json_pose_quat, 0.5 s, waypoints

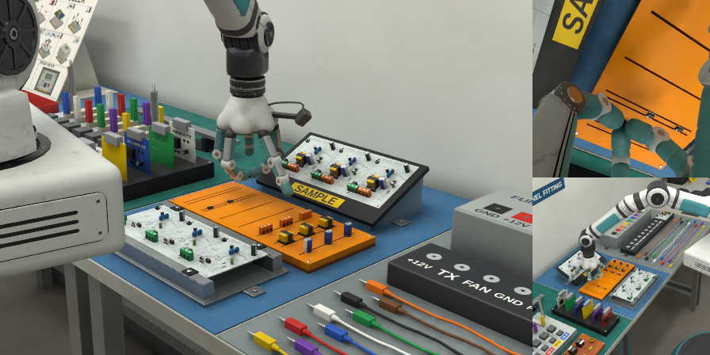R 590 419 35, 0 0 -100, -97 24 0, 6, tips 0 -10 132, 109 -35 133, 7 9 132, -7 9 133, -110 -35 130. Base. Camera -56 -691 488, 50 80 -33, 85 -52 1
{"arm": {"position": [0.590, 0.419, 0.035], "rotation": [0.000, -0.618, 0.786, 0.000], "gripper": 0.006, "thumb": [0.000, -0.010, 0.132], "index": [0.109, -0.035, 0.133], "middle": [0.007, 0.009, 0.132], "ring": [-0.007, 0.009, 0.133], "little": [-0.110, -0.035, 0.130]}, "base": [0.000, 0.000, 0.000]}

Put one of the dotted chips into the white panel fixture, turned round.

{"arm": {"position": [0.551, 0.414, 0.040], "rotation": [0.000, -0.310, 0.951, -0.001], "gripper": 0.003, "thumb": [0.000, -0.009, 0.131], "index": [0.112, -0.036, 0.130], "middle": [0.006, 0.008, 0.132], "ring": [-0.005, 0.008, 0.132], "little": [-0.112, -0.036, 0.129]}}
